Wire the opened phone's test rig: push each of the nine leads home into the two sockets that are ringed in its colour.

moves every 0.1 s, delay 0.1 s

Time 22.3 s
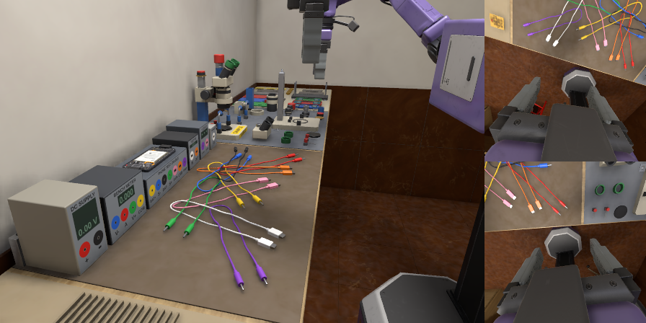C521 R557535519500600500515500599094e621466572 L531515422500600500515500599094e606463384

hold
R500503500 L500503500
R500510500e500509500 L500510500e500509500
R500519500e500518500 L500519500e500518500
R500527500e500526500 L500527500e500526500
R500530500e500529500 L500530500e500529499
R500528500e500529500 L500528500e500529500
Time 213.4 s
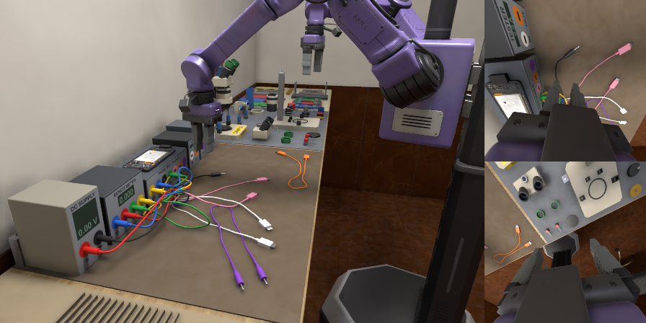C521 R564540578500600500554500584094e643484605 L474579475500600500578500437024e539476451

L514521526500550500500
L512524521500541500500
L508522515500529500500
L505515509500516500500
hold
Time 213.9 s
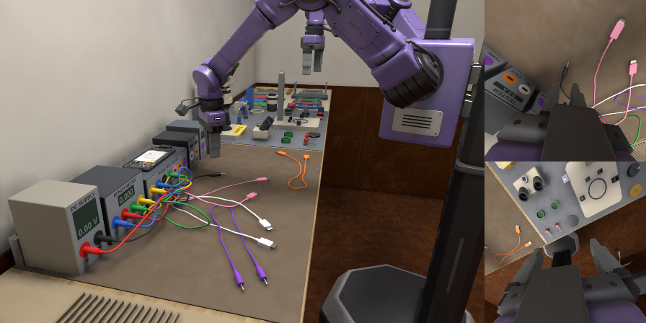C521 R564540578500600500554500584094e643484605 L479586483500600500535500406024e536480450

hold
hold
hold
L499505500500502500495
L499512499500503500500
L498527499500505500500
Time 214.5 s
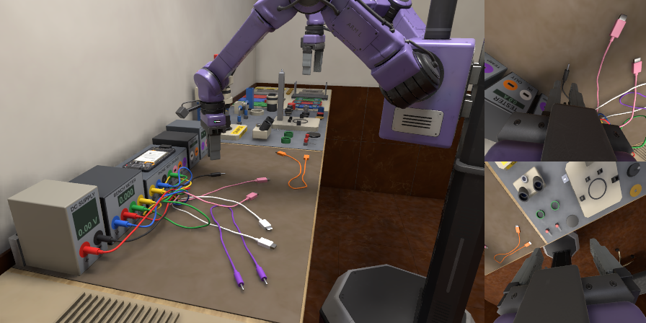C521 R564540578500600500554500584094e643484605 L479588484500600500532500405019e535481450

L498538498500505500500
L498538499
L499530500
L500517500
hold
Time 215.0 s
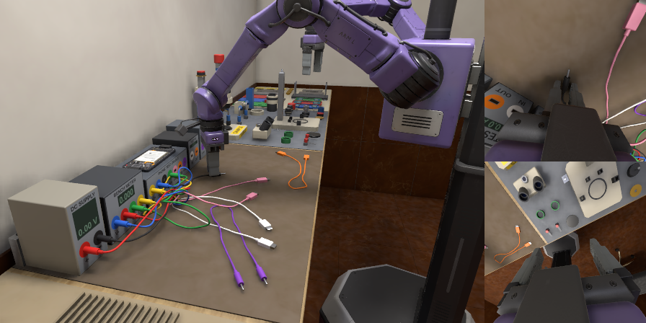C521 R564540578500600500554500584094e643484605 L478601483500600500528500404019e530488452

hold
hold
hold
L500500500500500500481
hold
hold
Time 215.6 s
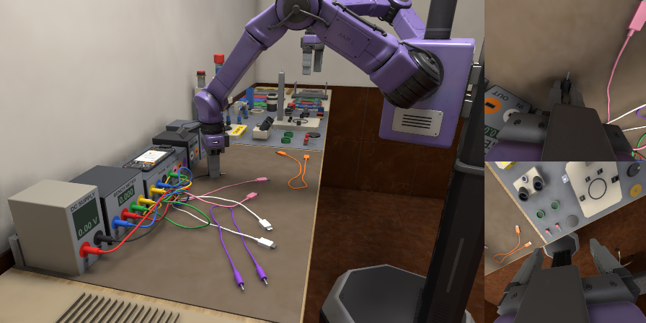C521 R564540578500600500554500584094e643484605 L478601483500600500528500404011e530488452

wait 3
L500494500
L500486500
L499468500500499500500
L499452499500496500500
L498442495500487500500
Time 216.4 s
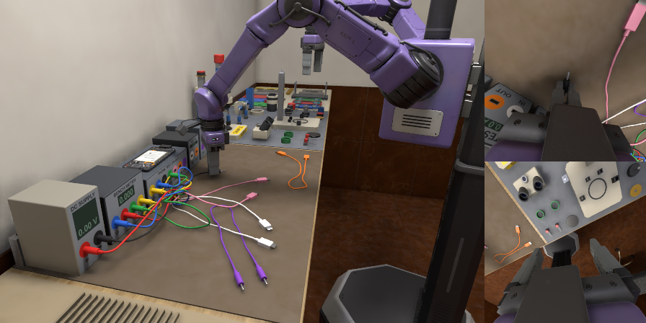C521 R564540578500600500554500584094e643484605 L478594483500600500529500404011e532484450

L497443490500477499500
L494458484500464499500e519479501
L492475480500455499500e513487508
L491490477500449500500
L490496477500447500500
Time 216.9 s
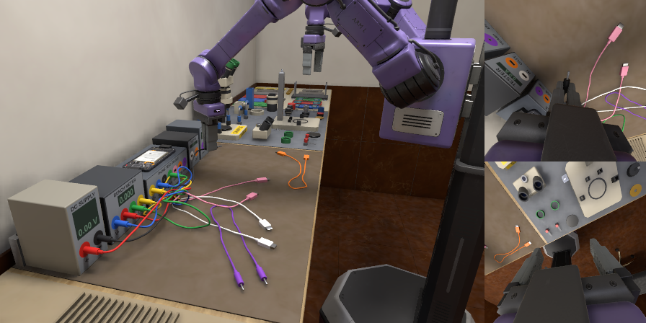C521 R564540578500600500554500584094e643484605 L476579478500600500564500423011e539476450

L490499476500446500500
L490500476500446500500
L490500476499445500500
L490500477499445500500
L490500476499445500500
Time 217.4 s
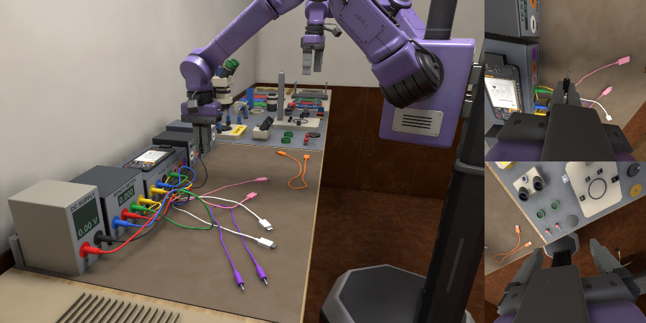C521 R564540578500600500554500584094e643484605 L472578469500600500599500486011e540476454

L490500476500445500500
L490500476500446500500
L490500476500446500500e497507512
L490500476500446500500
L490500477500446500500
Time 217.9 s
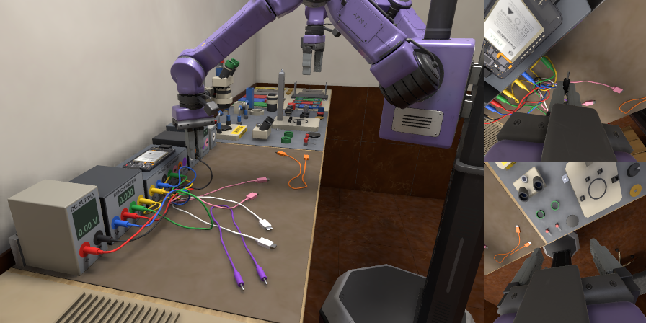C521 R564540578500600500554500584094e643484605 L468578460500600500582500557011e539478458

L487499479500449500500
L484500482499454500500
L482506488499466500500
L481514494500478500500
L485528499500489501500
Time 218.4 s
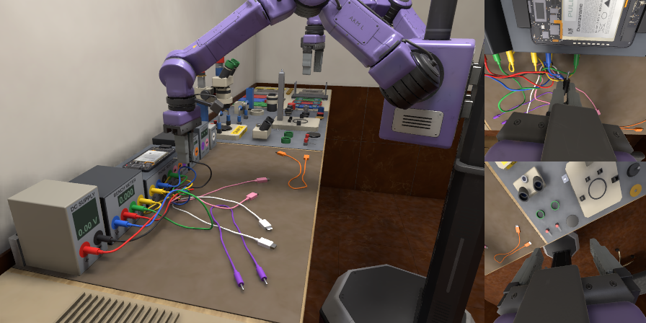C521 R564540578500600500554500584094e643484605 L462580452501600500530500595011e534484460

L490539501500495501500
L496539500
L499530500
L500517499
L500507500500500500500
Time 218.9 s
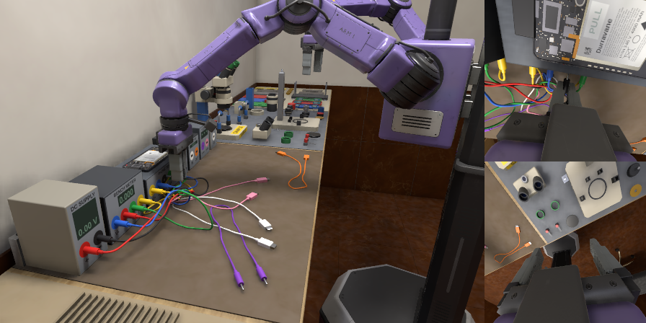C521 R564540578500600500554500584094e643484605 L459592453500600500526500597011e529491460

hold
L500501500
hold
hold
L497500500
L494500501
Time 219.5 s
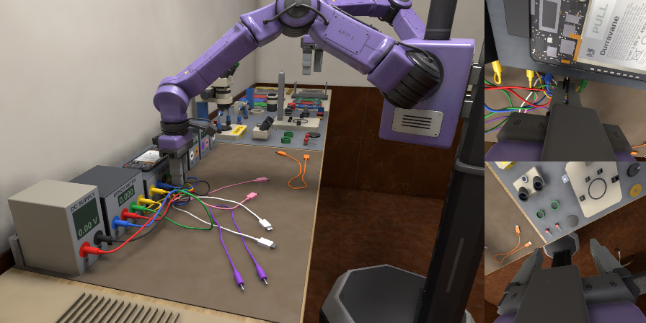C521 R564540578500600500554500584094e643484605 L459593453500600500526500597011e529492460

L491501502
L491501502
L493501502
hold
hold
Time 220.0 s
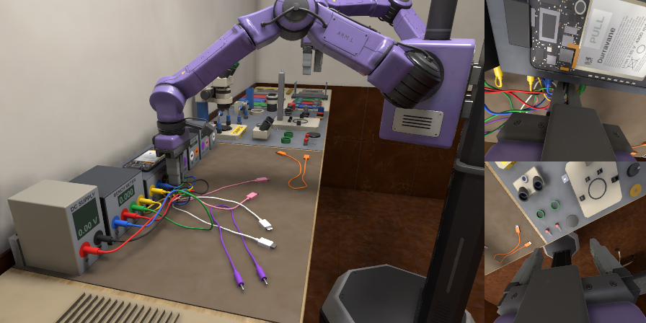C521 R564540578500600500554500584094e643484605 L457592453500600500526500597011e528494460

hold
L495501501
L492501502
L486501503
L482501505
L483501504
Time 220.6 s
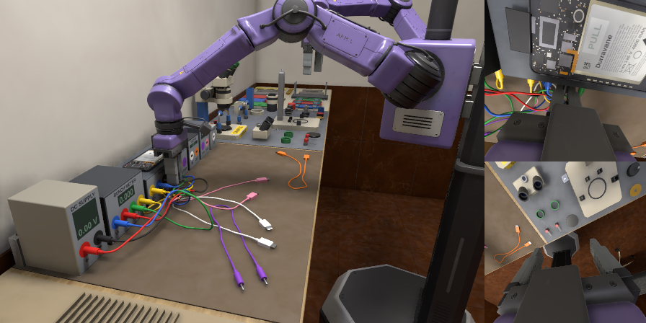C521 R564540578500600500554500584094e643484605 L455592454501600499526500597011e526497460

L483501504
hold
L489501503
L491501502
L495501501
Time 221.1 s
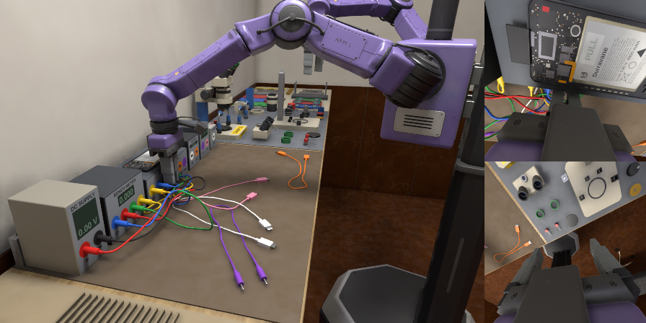C521 R565540578500600500554500584094e643484605 L454592454503600499526500596011e525499459

L498501501
L500500500
L501500500
hold
hold
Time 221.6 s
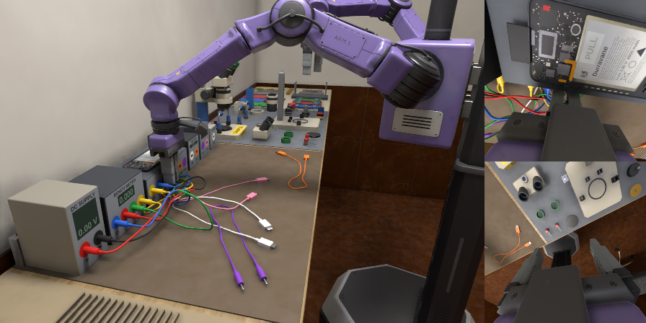C521 R564540578500600500554500584094e643484605 L454593454501600499526500597011e526496460

hold
hold
L501500500500500500510
L501500500500500500508
hold
hold
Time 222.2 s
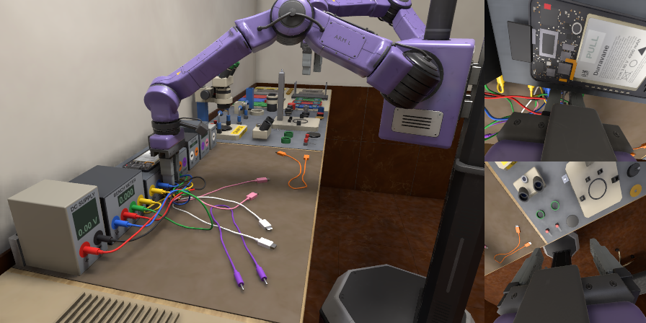C521 R564540578500600500554500584094e643484605 L454593454500600500526500597018e527496460

L500497501
L500492500
L502481500e506489503
L507467498e512478503
L510461501
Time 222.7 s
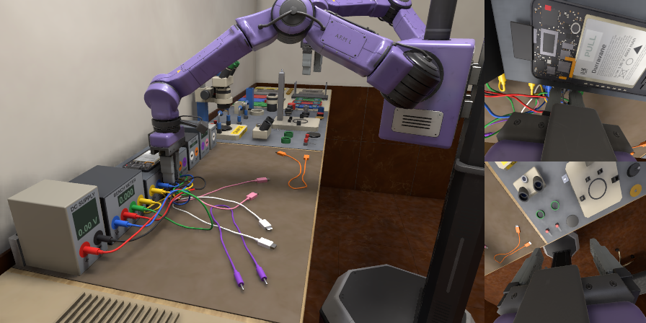C521 R564540578500600500554500584094e643484605 L454590454500600500526500597019e528493460

L510464506
L506475514500500500505
L499486521
L495495522
L494499519
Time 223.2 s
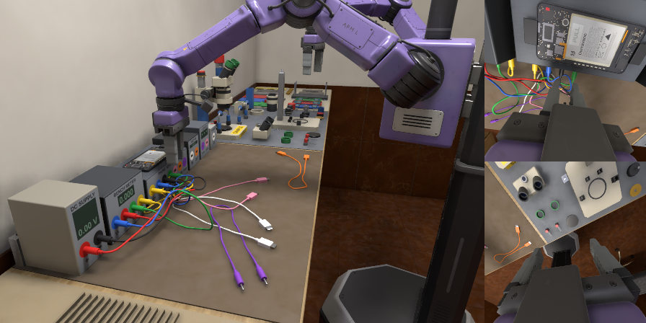C521 R564540578500600500554500584094e643484605 L456578459500600500526500597024e532488463

L496500512
hold
hold
hold
hold
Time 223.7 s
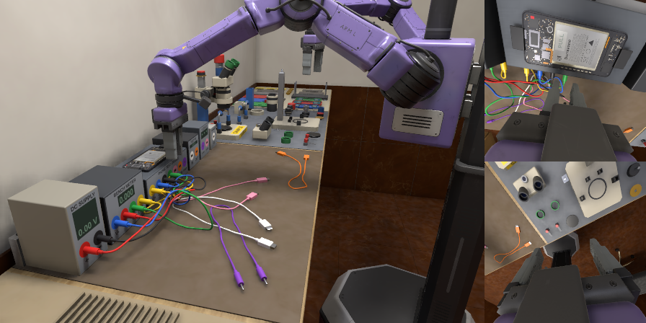C521 R564540578500600500554500584094e643484605 L455578462500600500526500597024e532489464

L500500500500500500492
L501500499
L502502498
L503505498
L502513498
L502522499
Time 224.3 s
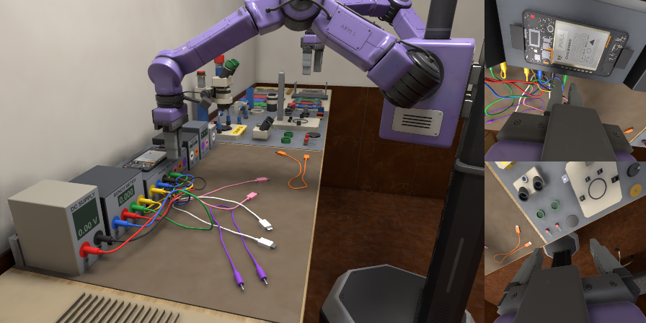C521 R564540578500600500554500584094e643484605 L456579462500600500526500597016e532489464

L501531499
L500537500
L500538500
L500534501
L500525500
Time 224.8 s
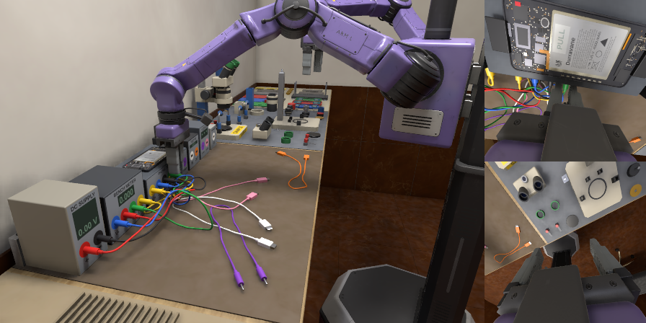C521 R564540578500600500554500584094e643484606 L456592461500600500526500597016e528495464

L500516500
hold
L500504501
hold
hold
